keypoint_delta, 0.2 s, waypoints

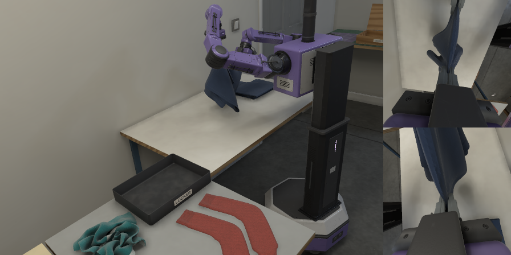R 218 642 1957, -41 81 -42, -72 0 70, 9. L 99 499 1836, 6 100 5, 71 0 -70, 5. Base. Camera 900, -5 46 89, 100 10 0

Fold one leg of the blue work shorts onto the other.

R499524500476473481483473475 L507481506497501504504500498 B500500500
